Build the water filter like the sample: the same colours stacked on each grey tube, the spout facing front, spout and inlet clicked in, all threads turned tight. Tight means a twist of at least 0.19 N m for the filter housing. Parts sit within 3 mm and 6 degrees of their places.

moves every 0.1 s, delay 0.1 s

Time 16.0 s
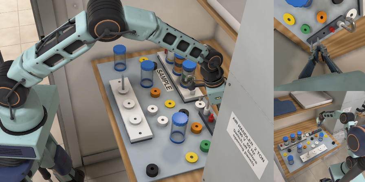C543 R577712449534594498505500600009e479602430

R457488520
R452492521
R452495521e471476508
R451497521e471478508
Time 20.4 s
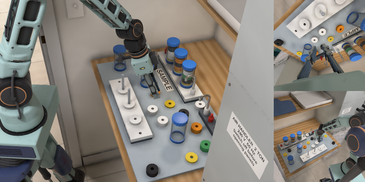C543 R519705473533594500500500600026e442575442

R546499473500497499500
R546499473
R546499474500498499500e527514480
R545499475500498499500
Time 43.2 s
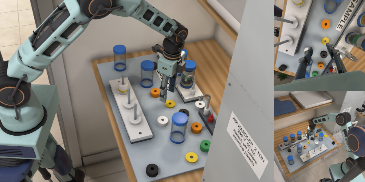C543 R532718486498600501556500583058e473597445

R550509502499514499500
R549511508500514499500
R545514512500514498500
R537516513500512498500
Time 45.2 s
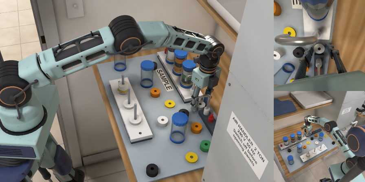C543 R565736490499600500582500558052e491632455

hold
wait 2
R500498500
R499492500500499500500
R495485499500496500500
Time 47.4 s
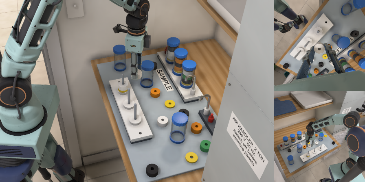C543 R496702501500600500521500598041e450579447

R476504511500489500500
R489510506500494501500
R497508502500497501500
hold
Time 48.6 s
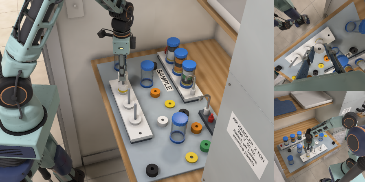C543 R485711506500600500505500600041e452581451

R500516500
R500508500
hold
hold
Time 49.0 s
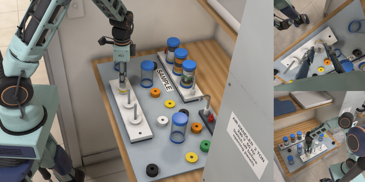C543 R485718506500600500504500600041e455584454

hold
R500500500500500500510
R500500500500500500508
hold
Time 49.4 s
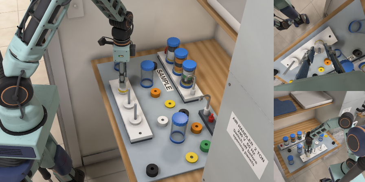C543 R485718506500600500505500600042e455584454

hold
R501496500500500500509
R501489500
R508481505500498500500
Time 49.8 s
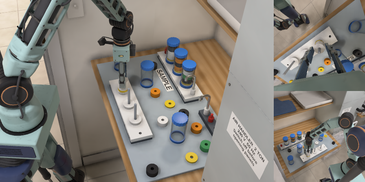C543 R485718506500600500504500600049e455584453

R519477513500496500500
R522482527500494500500
R517494543500493500500
R511503553500494500500
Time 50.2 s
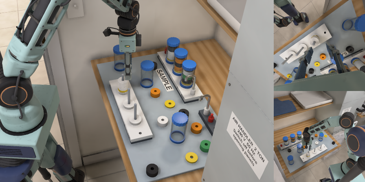C543 R491709512500600500499500600058e455584453

R507506555500494500500
R510508554500494500500
R516510551501494500500
R526514545501494500500
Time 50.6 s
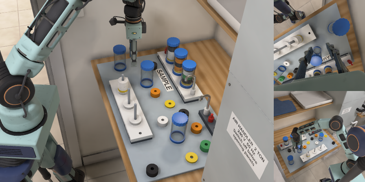C543 R495711536499600499490501599058e463597468

R537519536501494499500
R541524526501494499500
R540529518501494499500
R531528511501495499500
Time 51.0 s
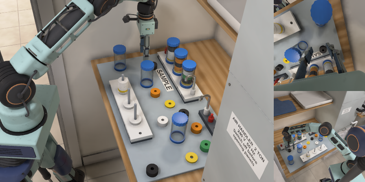C543 R509719552499600499481501598058e471616481

R517523505501497499500
R506514501501498499500
hold
R501501500
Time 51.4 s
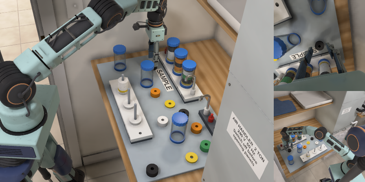C543 R517729555499600499476500597058e474629485

hold
hold
R500511500
R500521500
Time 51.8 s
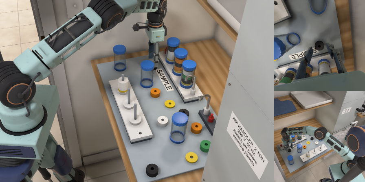C543 R518729555499600500475500597058e474629485

R500519500e505511498
R500508500e503505498
hold
R500500500
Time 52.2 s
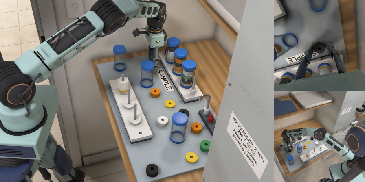C543 R518736555499600500475500597058e475633485

hold
R501500499500500500479
hold
R500500500
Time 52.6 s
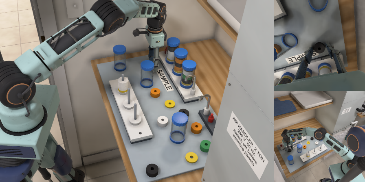C543 R518736555499600500475500597051e475633485

hold
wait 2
R500496500
R499489500
R492478497
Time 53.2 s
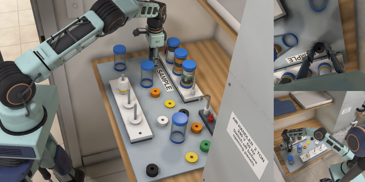C543 R518735555499600500475500597041e475633485

R481468491
R471463484
R465463480
R464467474
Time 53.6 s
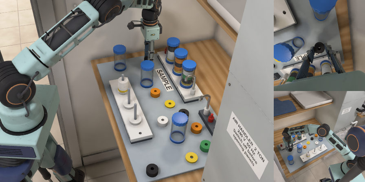C543 R510723551500600500475500597041e472617480

R465470467
R469473461
R475477456
R479480452e481467463
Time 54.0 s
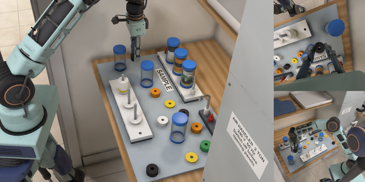C543 R496709537501600501475500597041e463596467

R482480450e479469462
R484483452
R485489455
R489498465
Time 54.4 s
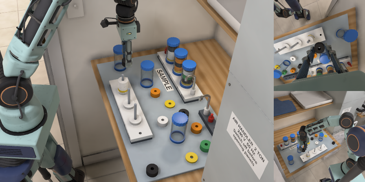C543 R488701516500600501475499597041e453582451

R494507480
R498510492
R500507498
hold
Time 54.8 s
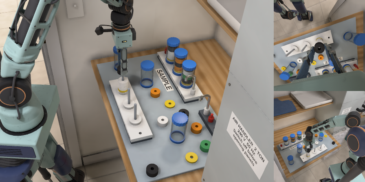C543 R485703506500600500475500597041e449579446

hold
hold
R500505500
R500512500
R500519500
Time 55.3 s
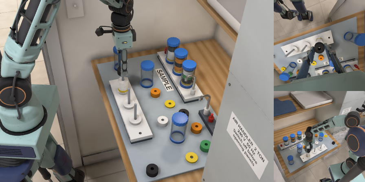C543 R485704506500600500475500597041e450579447

R501521500
R500516500
R500508500
hold
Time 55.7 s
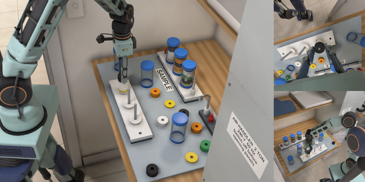C543 R485712506499600500475500597041e454582449

hold
hold
R500500500500500500510
R500500500500500500508
hold
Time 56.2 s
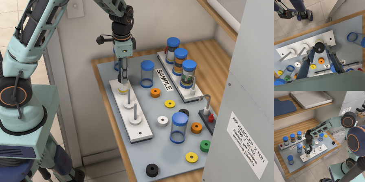C543 R485712506500600500475500597041e454582450

hold
R500496501500500500511
R501488501
R509484500
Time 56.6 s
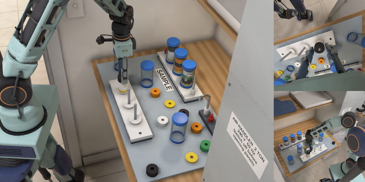C543 R485712506500600500475500597049e454582450

R524487499
R538497496
R545511490
R548519486
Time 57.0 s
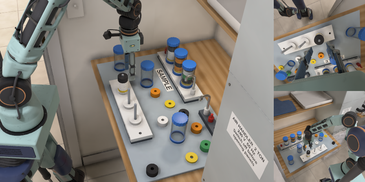C543 R494707506500600500475500597060e456583448

R549522484e532523494
R549522484e531525493
R549522484
R546524485
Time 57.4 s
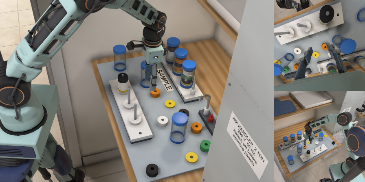C543 R515716500499600500475500597060e470593446

R542527486
R530527490
R515522495
R504514499
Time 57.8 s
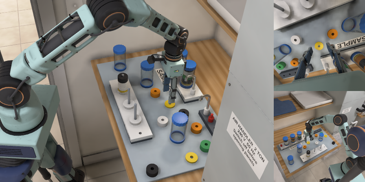C543 R533727494498600500475500597060e481606445

hold
R500501501
hold
R500500500
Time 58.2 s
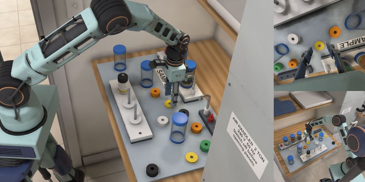C543 R534731494499600500475500597060e482608446

R500505500
R500514500
R500517500
R500511500
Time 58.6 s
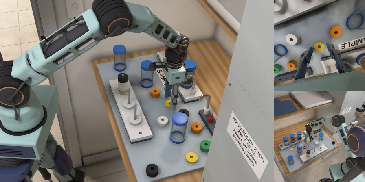C543 R534735494499600500475500597060e483609447

R500504500
hold
hold
R500499500500500500479
hold
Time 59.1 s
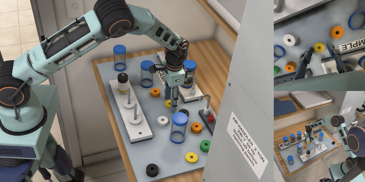C543 R534736494499600500475500597060e484611447

R500500500
hold
hold
hold
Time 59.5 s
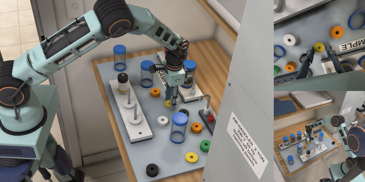C543 R534736494499600500475500597043e484611447

R500497500
R500490500
R493479499
R481469497
R470464494
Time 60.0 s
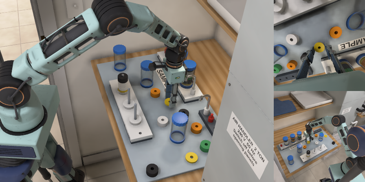C543 R533732494500600500475500597043e482608446

R463464493
R458467492e468465486
R457468492
R456468492500500501500
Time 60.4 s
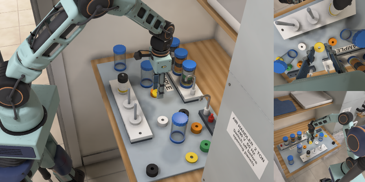C543 R518717491501600500475500597043e469592441

R456469492
R458473492
R463481493
R473493496
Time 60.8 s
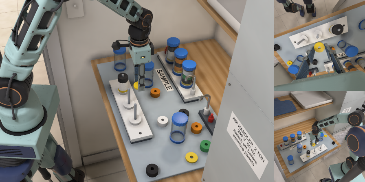C543 R499703487501600500475500597043e451578437

R486506498
R494510499
R498506500
hold
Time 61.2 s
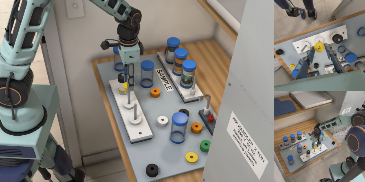C543 R491704485500600500475500597043e446576437

hold
hold
R501506500
R501514500
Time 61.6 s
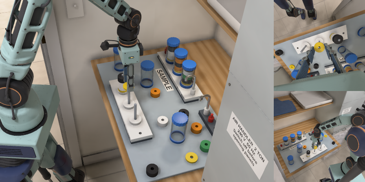C543 R491704485500600500475500597043e446576437

R500527500
R500537500
R500542500
R500539500
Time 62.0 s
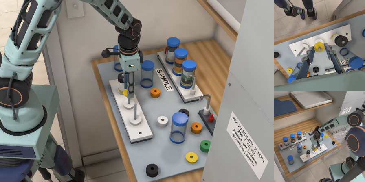C543 R491715485499600500475500597043e453580439

R500525500
R500511500
hold
hold
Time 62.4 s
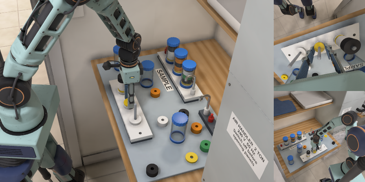C543 R491726485500600500475500597043e460585443

R500501500500500500510
R500501500500500500508
hold
hold
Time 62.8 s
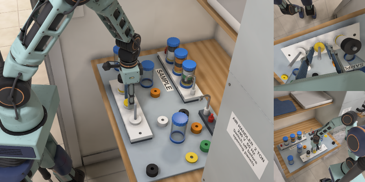C543 R491727485500600500475500597052e460585444

R499496500500500500507
R499489500500501500500
R506485503500504500500
R516484508500508500500
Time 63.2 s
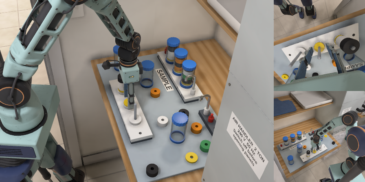C543 R491724485500600500476500597058e459584443

R527489516500511500500e510507502
R535497524500514500500
R541503529500515500500
R541505531500515500500
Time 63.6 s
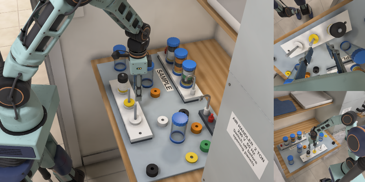C543 R502720492500600500491500600058e463587444

R537508531500515500500
R528513530500514499500
R517517524501511499500
R507517512501506499500
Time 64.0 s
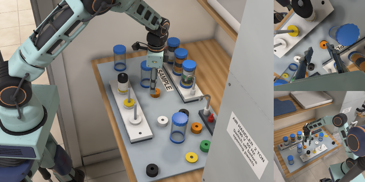C543 R517724505499600500514501599058e472598454

R502512503501503499500
R500505500
hold
R500500500
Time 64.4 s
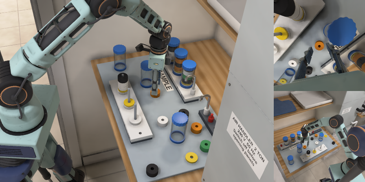C543 R519729509499600500520500598058e474603458

hold
R500506500
R500518500
R500521500
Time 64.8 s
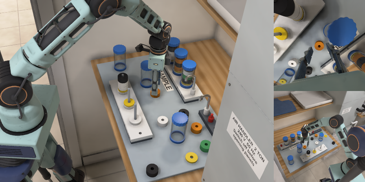C543 R519730509500600501520499598058e475603458

R500512500
R500503500
R500501500
R500501500500500500479
